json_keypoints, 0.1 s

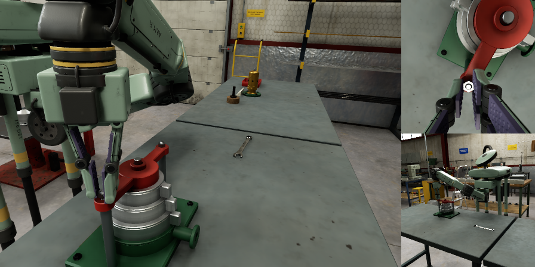R 591 -298 165, 0 1 -100, 91 42 0, 11. Base. Camera 790 -538 359, -25 89 -38, 96 28 4
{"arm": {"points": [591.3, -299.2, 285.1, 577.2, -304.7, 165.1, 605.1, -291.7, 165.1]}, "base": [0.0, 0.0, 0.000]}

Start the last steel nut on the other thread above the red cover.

{"arm": {"points": [592.4, -300.3, 283.2, 583.3, -303.7, 163.2, 601.4, -295.2, 163.2]}, "base": [-0.1, 0.0, 0.000]}
